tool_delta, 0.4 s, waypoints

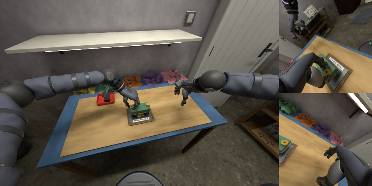R 229 383 366, -1 100 0, -3 0 100, 70, tips 15 4 124, 24 89 125, 6 89 125, -10 40 66, -21 39 60. L -48 448 357, 0 100 0, -99 0 12, 17, tips 16 -30 124, 24 -62 126, 6 -62 125, -10 -43 56, -22 -42 51. Base. Head -2 43. Camera 568, 0 69 73, 100 0 0

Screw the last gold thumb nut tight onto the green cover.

R500500500500500500501t500500500i500500500m500500500r500500500l499500500 L501500500500499605485t501486496i498509498m500508497r500500500l501501501 B500500500
